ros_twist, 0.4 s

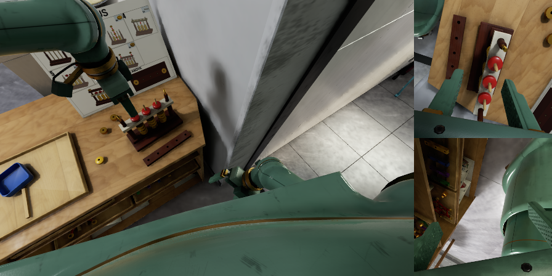R 238 -107 676, 9 56 -82, -63 -61 -48, 110. L 472 119 948, -1 -1 -100, 91 42 -1, 50. Camera 139 -16 1323, 44 -11 -89, -25 -97 0

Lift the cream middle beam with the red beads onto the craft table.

right_twist: {linear: {x: 0.000, y: 0.000, z: 0.000}, angular: {x: 0.00, y: 0.00, z: 0.00}}
right_gripper: {position: 0.110}
left_twist: {linear: {x: 0.039, y: 0.019, z: -0.009}, angular: {x: 0.00, y: 0.00, z: 0.00}}
left_gripper: {position: 0.050}
